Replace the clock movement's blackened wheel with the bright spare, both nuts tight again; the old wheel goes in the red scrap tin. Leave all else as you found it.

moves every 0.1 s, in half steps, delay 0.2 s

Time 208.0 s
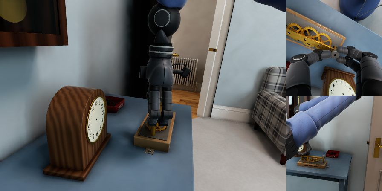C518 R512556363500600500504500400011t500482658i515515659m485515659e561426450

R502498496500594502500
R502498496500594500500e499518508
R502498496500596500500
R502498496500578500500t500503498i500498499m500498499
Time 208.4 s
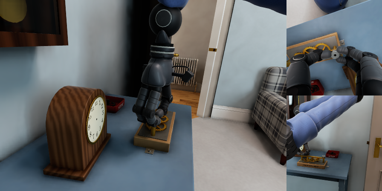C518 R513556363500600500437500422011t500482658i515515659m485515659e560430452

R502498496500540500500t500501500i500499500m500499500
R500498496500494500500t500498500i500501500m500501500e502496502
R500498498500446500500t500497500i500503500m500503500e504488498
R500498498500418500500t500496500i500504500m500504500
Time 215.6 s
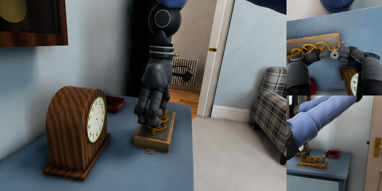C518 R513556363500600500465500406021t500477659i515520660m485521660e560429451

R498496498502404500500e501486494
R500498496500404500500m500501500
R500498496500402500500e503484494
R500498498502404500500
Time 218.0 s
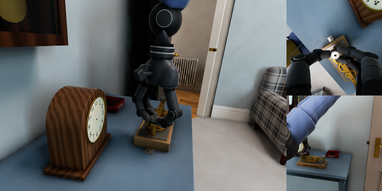C518 R513556362500600500433500574014t500481659i515517660m485518660e563407437

R502498498500504500500t500505497i500498498m500498498
R502498498500534500500t500506497i500496498m500496498
R502496498500570500500e497514510
R500496498500590500500t500505498i500495498m500496499
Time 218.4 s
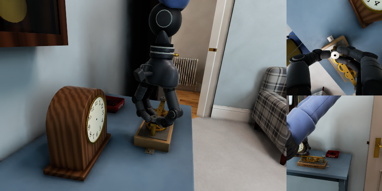C518 R513556362500600500436500577013t500481658i515516660m485517659e563407437

R500496496500596500500t500506498m500496499
R500496498500598500500t500507497i500494497m500495498e498520516
R500498498500596500500
R500498498500596500500t500508496i500493497m500495498e498520514
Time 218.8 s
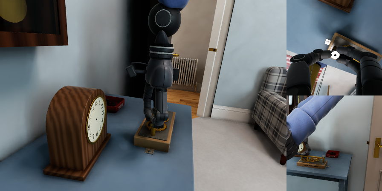C518 R512556362500600500497500600011t500482658i515515660m485516659e562410440

R500496498500596500500
R502496498500596502500
R502498498500596502500e498522516
R502498500500594500500
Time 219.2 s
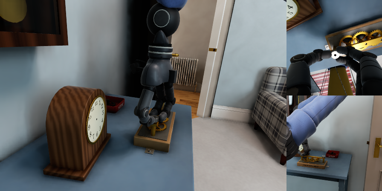C518 R512556362500600500565500576010t500482658i515515660m485515659e562414442

R502496498500596500500e497520512
R502498498500596500500
R502498498500596500500e499518512
R504496498500596502500
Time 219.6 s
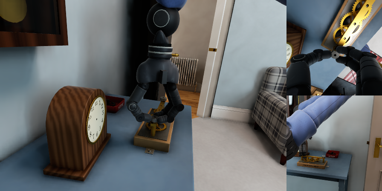C518 R512556363500600500599500514010t500482658i515514660m485515659e561418445

R504496498500596502500
R504498498500596500500e497520512
R504498498500596500500
R504496496500596500500e499516510
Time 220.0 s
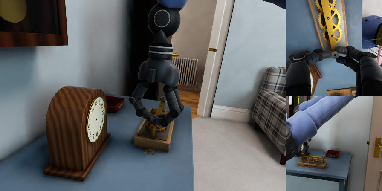C518 R512556363500600500583500445010t500482658i515514660m485515659e561422448

R504496496500594500500
R504496496500596500500e499518510
R504496496500596500500
R504496496500596500500e499518510
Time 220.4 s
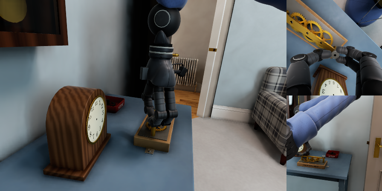C518 R512556363500600500526500403010t500482658i515514660m485515659e561426450

R502496496500596500500
R502496496500596502500e499518508
R502496496500596502500
R502496496500596500500e499516510
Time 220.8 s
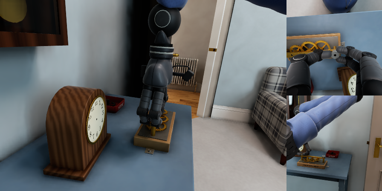C518 R513556363500600500455500411010t500482658i515514660m485515659e560429451

R502496496500582500500t500505498i500496498m500497499
R502496496500548500500t500501500i500499500m500499500
R500496496500504500500t500499500i500501500m500501500
R500498498500454500500t500498500i500502500m500502500e502494498
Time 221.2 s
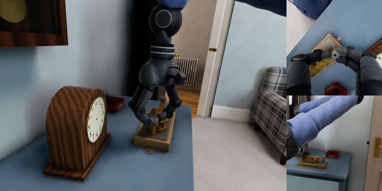C518 R513556363500600500410500456010t500482659i515514660m485515660e560432453

R500498498500420500500t500497499i500503499m500504499
R500498498502406500500t500495500i500506500m500506500e501488494
R500498500502406500500i500506500m500506500
R500498498500406500500t500497500e506486495
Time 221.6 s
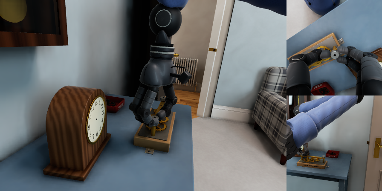C518 R513556363500600500434500425017t500479659i515517660m485518660e560431452

R500498498500404500500t500500499m500501500
R500496498502404500500t500501500
R500496498502406500500e501486494
R498498498500406500500
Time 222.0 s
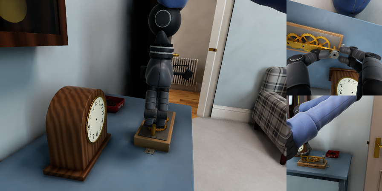C518 R513556363500600500500500400024t500476658i515522660m485523660e561428451

R500498496500404500500e503486494
R500498496500406500500t500502500i500498500m500499500
R500498496502406500500t500505500i500495500m500495500e501486492
R500500496502404500500i500495500
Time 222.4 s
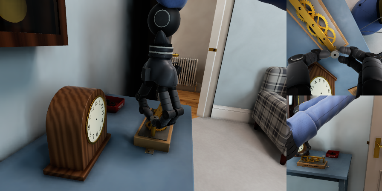C518 R512556363500600500566500425023t500476659i515522660m485522660e561424449

R502500496500424500500t500504500i500495500m500495500e501490494
R502498498500462500500t500498500i500495500m500495501
R502496498500490500500i500494500
Ri500500499m500495500
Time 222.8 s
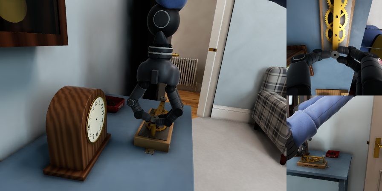C518 R512556363500600500597500476014t500481659i515517661m485517660e561421446

Rm500494500
R500498498500504500500t500503499i500497498m500498499
R498498498500526500500t500506497i500494498m500495497
R498498500500552500500t500509496i500491497m500493495
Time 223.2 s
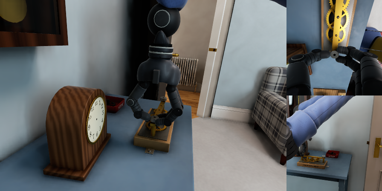C518 R512556362500600500597500477015t500478659i515516660m485514662e561420446

R498498500500564502500t500510495i500492496m500490494
R498498500500566502500t500509496i500493497e501512508
R500498500500568500500m500486493
R500498500500568500500i500493497
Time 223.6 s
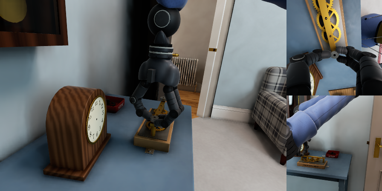C518 R512556363500600500583500444013t500481658i515513659m485518662e561423448

R502496500500568500500i500492497e499514506
R502496500502566500500
R502498500502566500500
R502498500500566500500e501514510
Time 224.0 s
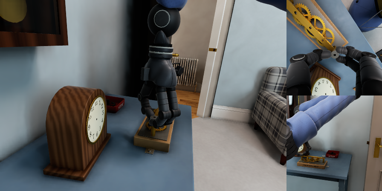C518 R512556363500600499545500411011t500481658i515513660m485516662e561425449

R502498500500566500500
R502498500500566500500
R502498500502542500500
R502498500502516500500
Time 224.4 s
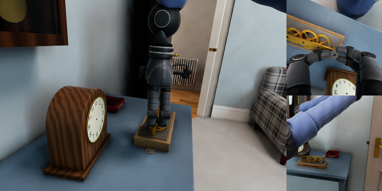C518 R512556363500600499498499400012t500481659i515512660m485517662e561427451

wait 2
Rt500505497i500497498m500491496
Rt500501500i500499500m500499500
Rt500499500i500501500m500501500
Rt500497500i500502500m500503500
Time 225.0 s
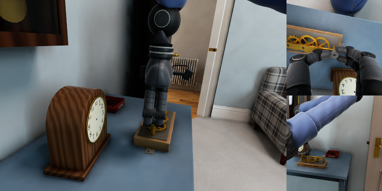C518 R512556363500600499485499401013t500480659i515512660m485518662e561429451

Rt500496500i500503500m500504500
Rt500493500i500510500m500507499
R500498498t500496499i500512499m500505498
hold
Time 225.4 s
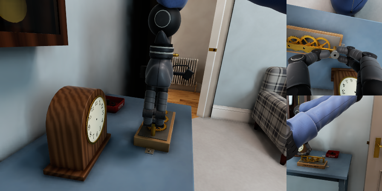C518 R513556363500600500485500401019t500477659i515516660m485521663e561429451

Ri500504500
Rm500500499
R502486498t500494501i500505501m500506500
R502464498t500488505i500514508m500514507e516476500
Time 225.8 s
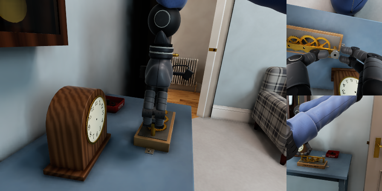C518 R512556363500600500485500401030t500473658i515526660m485525661e560429451

R504440498500484500500t500484514i500520518m500521518e528456501
R514420498500448500500t500477516i500520514m500520514
R524412499502420500500t500481513m500513508
R532416500502408500500t500488506i500510503m500510503e553440502
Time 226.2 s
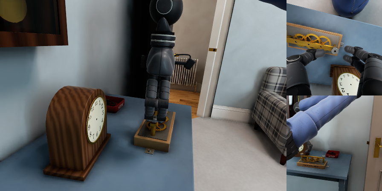C518 R513547363500600500495500400060t500460668i515543673m485543673e564423451

R536418500500404498500e559440504
R538418502500404498500e561446505
R538426502502416500500t500499499e555454506
R532442500502442500500i500501500e545466505
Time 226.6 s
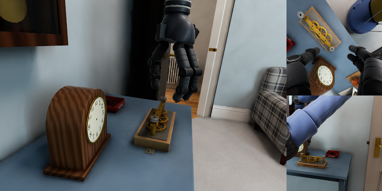C518 R520528364500600500561500421089t500444677i515555678m485555678e576409451

R520460498500468498500
R508482497500486498500t500499500
hold
hold
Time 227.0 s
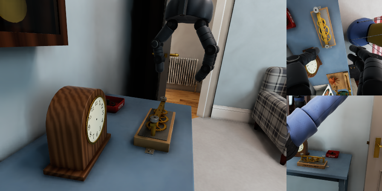C518 R526517364499600500586500449090t500443676i515556678m485556678e586401452

hold
hold
hold
hold
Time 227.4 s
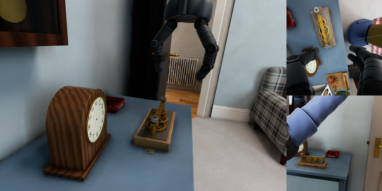C518 R526517365500600500587500450091t500443677i515556678m485556678e586401452

hold
hold
hold
R502498498
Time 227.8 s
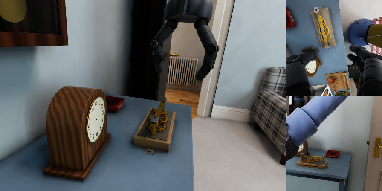C518 R526517365500600500587500450091t500443677i515556678m485556678e586401452

hold
hold
hold
hold
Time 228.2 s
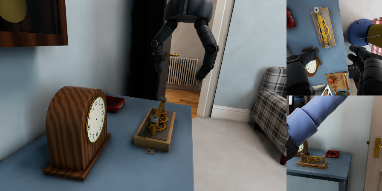C518 R526517365500600500587500450091t500443677i515556678m485556678e586401452

done
